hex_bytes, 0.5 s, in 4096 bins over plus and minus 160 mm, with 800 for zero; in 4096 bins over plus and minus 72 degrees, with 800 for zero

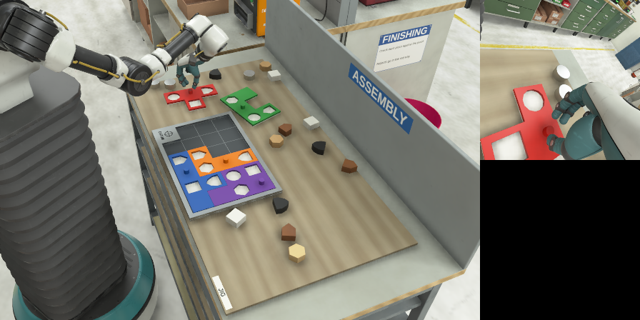R -177 960 1431, 0 100 0, -86 0 51, 22, tips 15 28 124, 23 65 125, 6 66 125, -10 40 66, -21 40 59. Base. Camera 1021, 0 68 73, 100 0 0

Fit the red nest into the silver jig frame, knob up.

7F1802821800800800C56800800800800800800800800800800800800800800800800800800
